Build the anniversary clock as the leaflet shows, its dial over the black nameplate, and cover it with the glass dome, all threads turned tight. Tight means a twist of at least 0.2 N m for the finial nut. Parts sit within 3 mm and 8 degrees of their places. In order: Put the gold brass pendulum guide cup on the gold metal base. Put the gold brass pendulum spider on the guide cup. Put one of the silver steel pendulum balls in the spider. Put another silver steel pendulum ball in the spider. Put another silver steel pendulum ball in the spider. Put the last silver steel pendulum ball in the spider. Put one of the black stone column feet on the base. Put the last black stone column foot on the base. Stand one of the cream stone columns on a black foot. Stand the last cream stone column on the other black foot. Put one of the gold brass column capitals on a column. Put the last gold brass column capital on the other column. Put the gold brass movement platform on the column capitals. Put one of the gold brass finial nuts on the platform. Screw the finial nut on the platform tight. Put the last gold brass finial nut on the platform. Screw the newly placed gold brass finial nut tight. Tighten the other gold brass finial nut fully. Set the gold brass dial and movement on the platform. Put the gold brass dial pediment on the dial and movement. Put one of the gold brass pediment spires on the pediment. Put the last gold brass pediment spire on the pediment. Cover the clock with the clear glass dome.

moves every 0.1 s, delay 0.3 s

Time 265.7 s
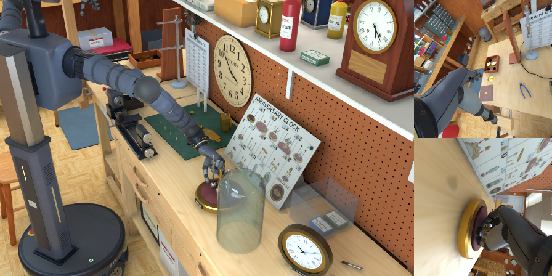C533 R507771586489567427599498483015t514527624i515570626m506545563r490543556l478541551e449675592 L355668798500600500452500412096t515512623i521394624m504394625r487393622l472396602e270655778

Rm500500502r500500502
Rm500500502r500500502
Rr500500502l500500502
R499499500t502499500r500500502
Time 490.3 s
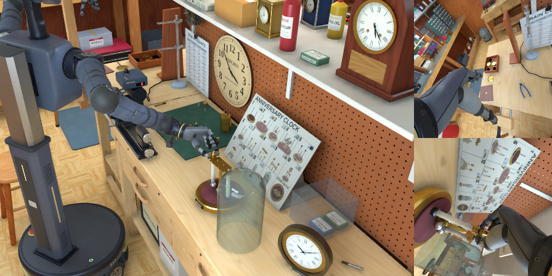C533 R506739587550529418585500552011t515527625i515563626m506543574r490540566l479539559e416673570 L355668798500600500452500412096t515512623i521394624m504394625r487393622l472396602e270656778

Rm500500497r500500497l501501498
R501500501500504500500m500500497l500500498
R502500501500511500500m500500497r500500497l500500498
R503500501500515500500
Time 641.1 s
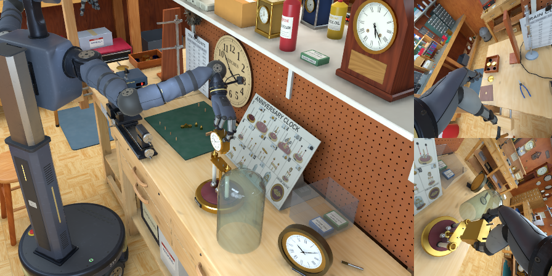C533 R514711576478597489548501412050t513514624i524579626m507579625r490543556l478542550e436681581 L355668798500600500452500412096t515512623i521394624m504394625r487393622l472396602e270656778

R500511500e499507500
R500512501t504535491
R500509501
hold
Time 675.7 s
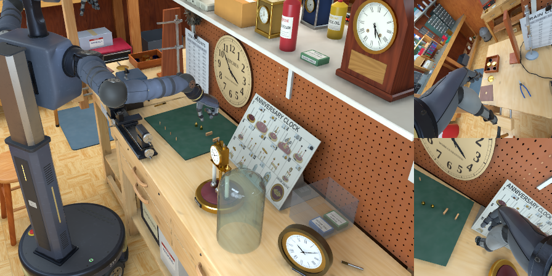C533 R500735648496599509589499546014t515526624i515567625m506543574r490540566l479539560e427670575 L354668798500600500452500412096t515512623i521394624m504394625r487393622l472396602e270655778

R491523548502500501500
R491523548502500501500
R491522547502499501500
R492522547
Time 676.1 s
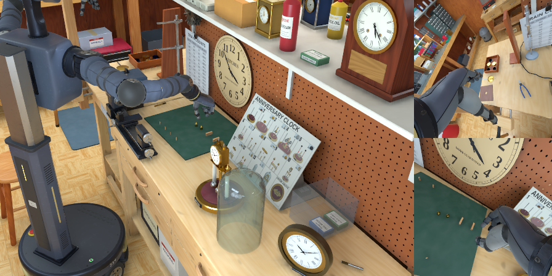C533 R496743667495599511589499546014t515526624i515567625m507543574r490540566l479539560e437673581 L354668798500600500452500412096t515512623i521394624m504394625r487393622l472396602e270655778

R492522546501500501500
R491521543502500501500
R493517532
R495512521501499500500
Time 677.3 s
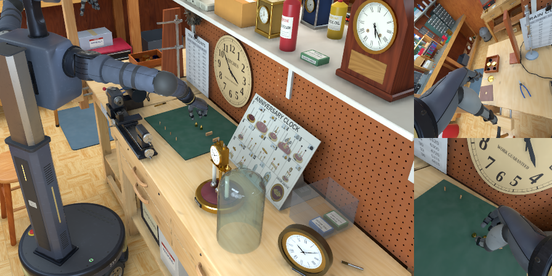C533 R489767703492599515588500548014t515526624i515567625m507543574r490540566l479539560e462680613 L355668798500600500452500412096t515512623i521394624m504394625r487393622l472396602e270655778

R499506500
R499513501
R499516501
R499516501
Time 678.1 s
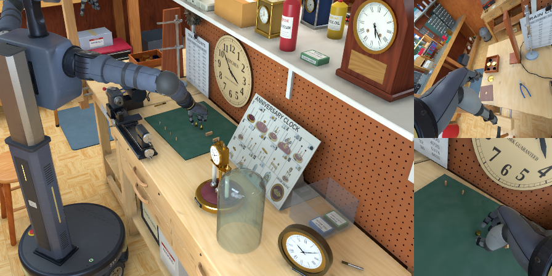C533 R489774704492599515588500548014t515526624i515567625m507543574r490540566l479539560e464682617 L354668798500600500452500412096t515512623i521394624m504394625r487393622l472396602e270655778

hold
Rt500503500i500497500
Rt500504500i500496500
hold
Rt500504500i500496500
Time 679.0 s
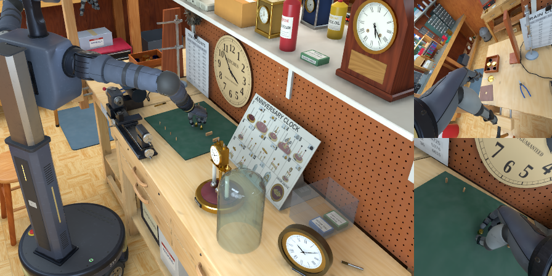C533 R488776704492598515588500548009t515529624i515563625m507543574r490540566l479539560e464683619 L354668798500600500452500412096t515512623i521394624m504394625r487393622l472396602e270655778

Rt500505500i500496500
Rt500502500i499500500
Rt500506498i500496498m500500499l500500499
Rt501510497i502492497m500500497r500500497l501500497
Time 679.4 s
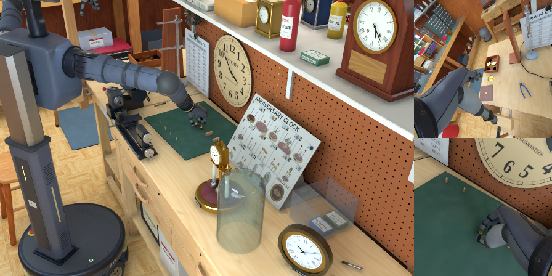C533 R488776704492598515588500548003t515533625i516559625m507543574r490540566l479539560e464683619 L354668798500600500452500412096t515512623i521394624m504394625r487393622l472396602e270655778

Rt501513496i502489496
R501498500m500500497r500500497
R501495500i501489496m500500497r500500497l501500497
R500490500m500500497
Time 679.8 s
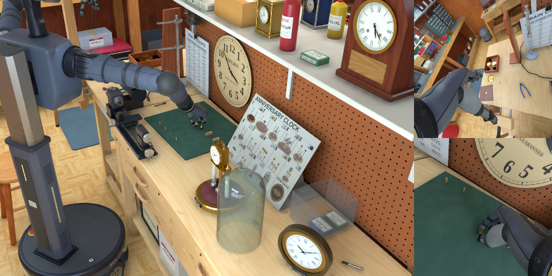C533 R488776704492598515588500548002t515534625i516558625m507543573r490540565l479539559e464683619 L354668798500600500452500412096t515512623i521394624m504394625r487393622l472396602e270655778

R500486500m500500497r500500497
R500485500m500500497r500500497l500500498
R499486500
R500492500m500500497r500501497l500501498
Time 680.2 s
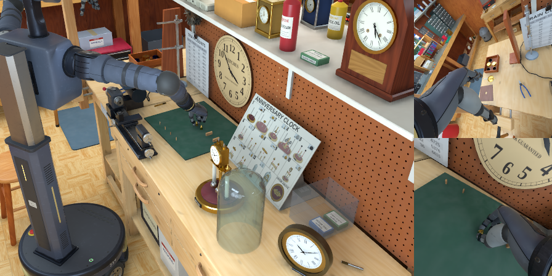C533 R488774704492599515588500548001t515535625i516558625m507544570r490540561l479539555e464682618 L355668798500600500452500412096t515512623i521394624m504394625r487393622l472396602e270655778

hold
Rm500500497l500501499
hold
R499499500m500501498r499501499l500501499
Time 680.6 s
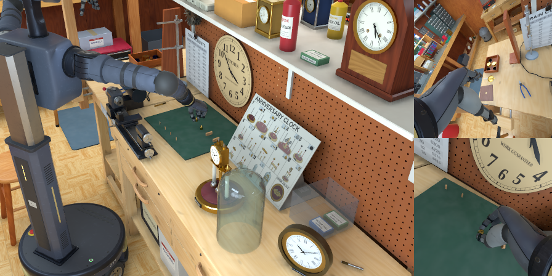C533 R488769704492598515588500548001t515535625i516558625m507544567r490540559l479539553e463681615 L354668798500600500452500412096t515512623i521394624m504394625r487393622l472396602e270655778

R500493500
R500487500
R500485498r500502499l500501499
R501485495
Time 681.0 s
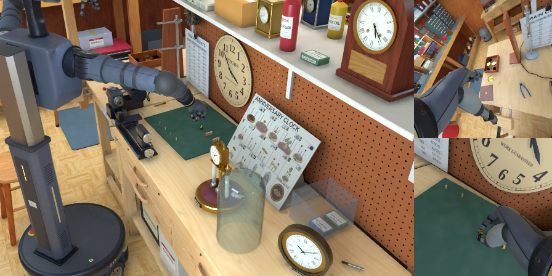C533 R488769704492599515588500548001t515535625i516558625m507544563r490541557l478541552e463681615 L354668798500600500452500412096t515512623i521394624m504394625r487393622l472396602e270655778

R502487489
R503488482e490499480
R505485472e483498471
R507481461e477495462
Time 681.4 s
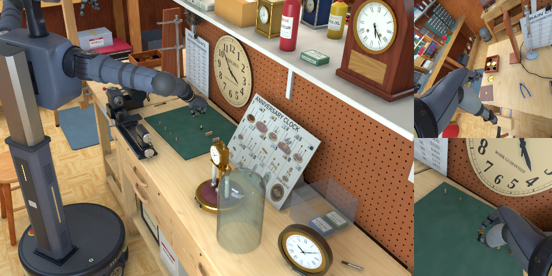C533 R489762702492599515588500548001t515535624i516558625m507545563r490543556l478542551e461679612 L354668798500600500452500412096t515512623i521394624m504394625r487393622l472396602e270655778

R508478455500501500500e472493460
R508477453e468494461
R508477453
R508478453
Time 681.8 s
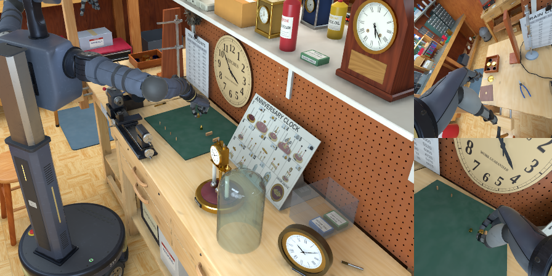C533 R491755688492599515588500548001t515535624i516558625m507545563r490543556l478542551e454678599 L355668798500600500452500412096t515512623i521394624m504394625r487393622l472396602e270656778

R508478453500500500500
R509477453
R509478453500501500500e469491480
R508478453e469494482
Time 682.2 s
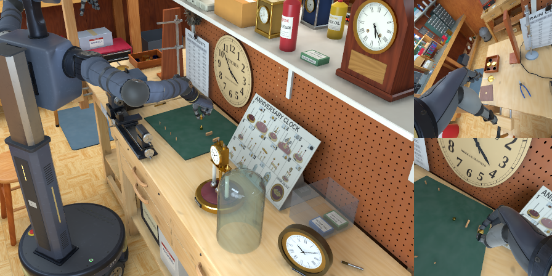C533 R495745667492599515588499547001t515535624i516558625m507545563r490543556l478542551e440674583 L354668798500600500452500412096t515512623i521394624m504394625r487393622l472396602e270656778

R509478453e472497485
R509478452e474500487
R508479452500500500500e477506489
R508479453
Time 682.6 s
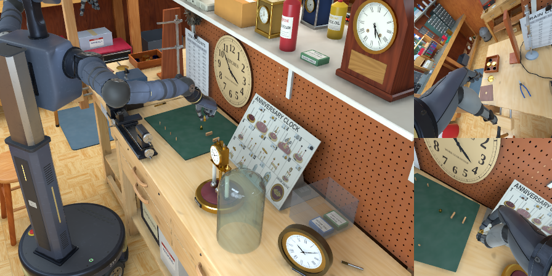C533 R499735646493598516589499546001t515535624i516558625m507545563r490543556l478542551e426670574 L354668798500600500452500412096t515512623i521394624m504394625r487393622l472396602e270656778

R509479453
R509479452
R509479452500501500500
R509479452
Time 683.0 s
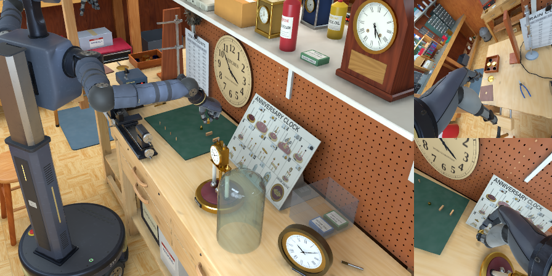C533 R503725625493598516589499546001t515535624i516558625m507545563r490543556l478542551e415671569 L354668798500600500452500412096t515512623i521394624m504394625r487393622l472396602e270656778

R508479453
R508479453
R509480454
R508482457
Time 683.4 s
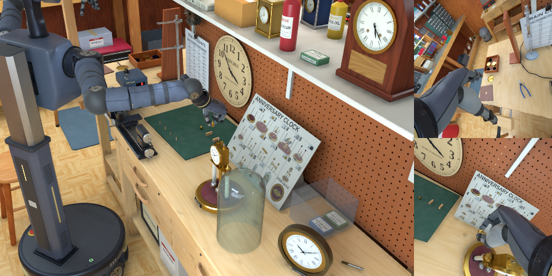C533 R506716604493598517589498545001t515535624i516558625m507545563r490543556l478542551e412673568 L354668798500600500452500412096t515512623i521394624m504394625r487393622l472396602e270656778

R506486467
R504492478
R502500487
R501508492500501499500
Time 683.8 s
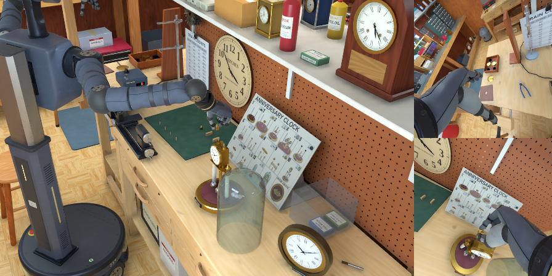C533 R510707584493598517589498545001t515535624i516558625m507545563r490543556l478542551e415673569 L354668798500600500452500412096t515512623i521394624m504394625r487393622l472396602e270656778

R501513497
R501513499
R500508500
hold
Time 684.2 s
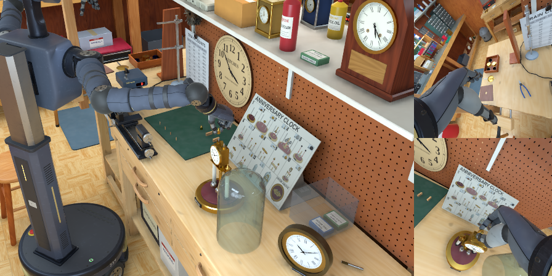C533 R511709579494598517590498544001t515535624i516558625m507545563r490543556l478542551e417674570 L354668798500600500452500412096t515512623i521394624m504394625r487393622l472396602e270656778

hold
hold
R500500500
R500501500
R500502500
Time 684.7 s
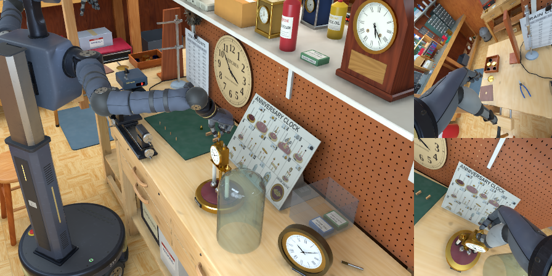C533 R511711579494598517590498544001t515535624i516558625m507545563r490543556l478542551e416676569 L354668798500600500452500412096t515512623i521394624m504394625r487393622l472396602e270656778

R500503500
R500503500
R499503500
R499503500
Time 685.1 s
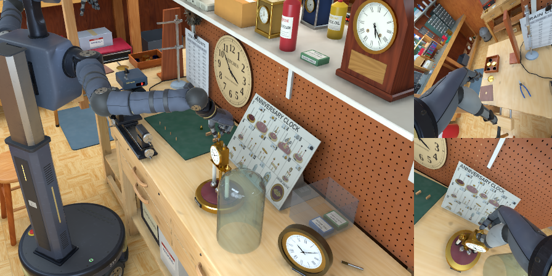C533 R511712579494598517590498544001t515535624i516558625m507545563r490543556l478542551e416676569 L354668798500600500452500412096t515512623i521394624m504394625r487393622l472396602e270656778

R500502499
R500502500
R500501500
hold
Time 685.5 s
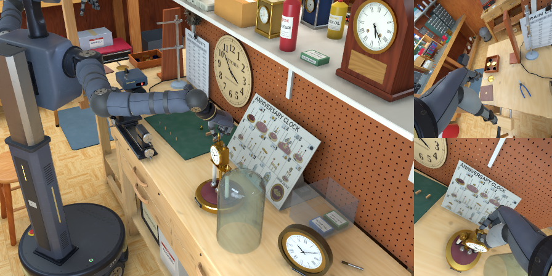C533 R511714579494598517590498544001t515535624i516558625m507545563r490543556l478542551e416676569 L354668798500600500452500412096t515512623i521394624m504394625r487393622l472396602e270656778

hold
hold
R499503500
R499506500
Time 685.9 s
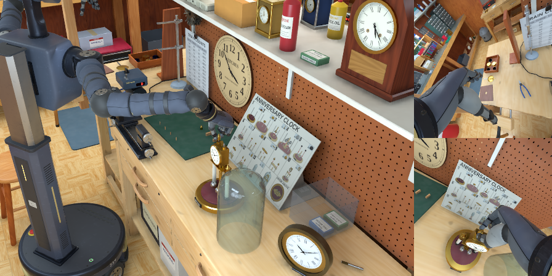C533 R511714579494598517590498544001t515535624i516558625m507545563r490543556l478542551e416677569 L354668798500600500452500412096t515512623i521394624m504394625r487393622l472396602e270656778

R500505500
hold
hold
hold
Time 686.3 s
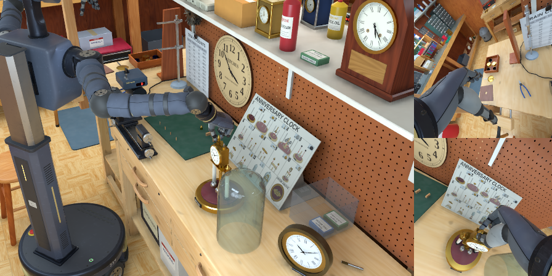C533 R511715579494598517590498544001t515535624i516558625m507545563r490543556l478542551e416677569 L354668798500600500452500412096t515512623i521394624m504394625r487393622l472396602e270656778

Rt500506498i501495498
Rt500499500i500499500
Rt500498500i500501500
Rt500497500i499503500
Rt500497500i499504500
Rt500495500i499506500m500500502r500499502l500499501
Ri499504500m500499505r500497504l501497503
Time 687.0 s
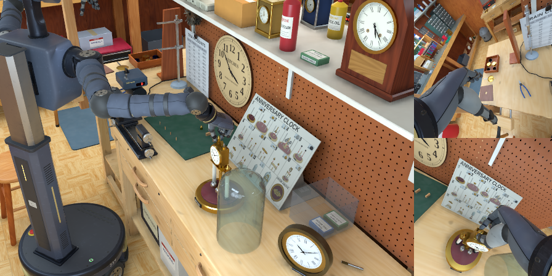C533 R511716579494598517590498544004t515533625i516559625m507545563r490543556l478542551e416678569 L354668798500600500452500412096t515512623i521394624m504394625r487393622l472396602e270656778

Rt500498500i500502500m500499504r500499505l500499504
Ri500501500m499499507r500499503l500499503
Rm499500504r500500502l501499506
Rm499501504r500500502
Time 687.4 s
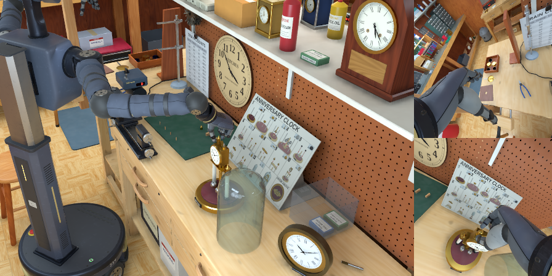C533 R511716579494598517590498544011t515529625i515564625m507544565r490542558l478541552e416678569 L354668798500600500452500412096t515512623i521394624m504394625r487393622l472396602e270656778

Rm500500502r500500502
Rm500500502r500500502
Rm500500502r500500502
R500497500m500500502r500500502
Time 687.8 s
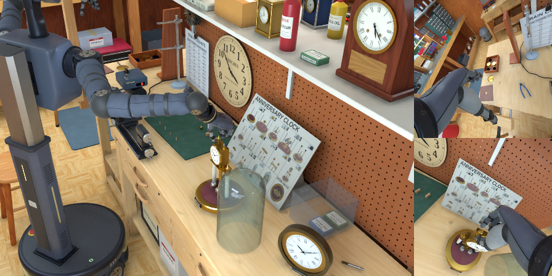C533 R511716579494598517590498544011t515528625i515566625m506544571r490541562l479539559e416678569 L354668798500600500452500412096t515512623i521394624m504394625r487393622l472396602e270656778

R500491500r500500502
R499487501t500498500i500502500
R499487504r500499501
R499492509499499500500i500501500
R498500515
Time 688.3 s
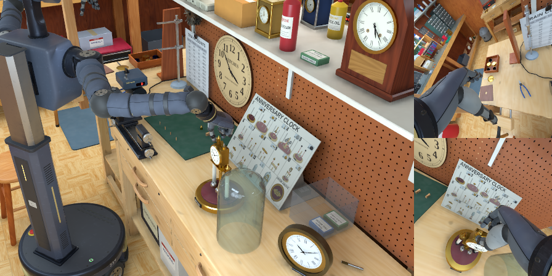C533 R511714579494598517590498544011t515528625i515566625m506543574r490541565l479539559e416677569 L354668798500600500452500412096t515512623i521394624m504394625r487393622l472396602e270656778

R496509525499499500500
R495515537499498499500
R494518546498497499500
R493519549498498499500e497495499
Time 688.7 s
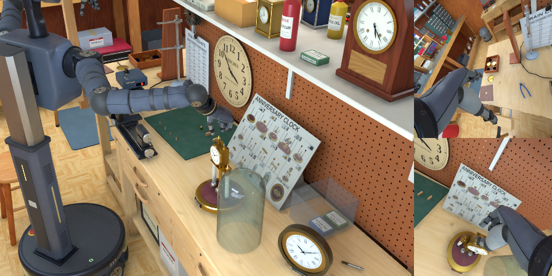C533 R510711583494599516589498545014t514526625i515567625m506543574r490540566l479539559e415675569 L354668798500600500452500412096t515512623i521394624m504394625r487393622l472396602e270656778

R492519550498498499500e500495500
R492520550499497499500e503497501
R493520550499497499500e508495503
R493521549498498499500
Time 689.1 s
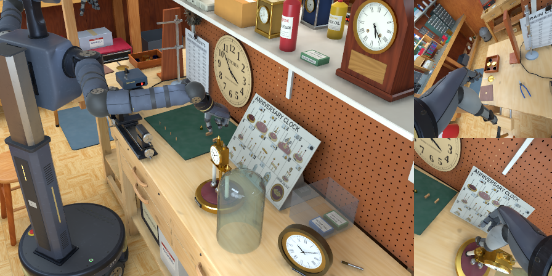C533 R508719601495599513588498548014t514526625i515567625m506543574r490540566l479539559e413675568 L354668798500600500452500412096t515512623i521394624m504394625r487393622l472396602e270656778

R493520549498498499500
R493520549499497499500
R493521549499497499500
R493521549498498499500e527498514
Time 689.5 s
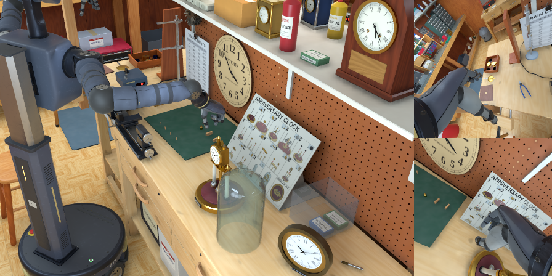C533 R505728623496599510586499551014t514526625i515567625m506543574r490540566l479539559e416673570 L354668797500600500452500412096t515512623i521394624m504394625r487393622l472396602e270656778

R493521549498498499500e530503517
R493521549499498499500
R493521549499497499500
R493521549498497499500
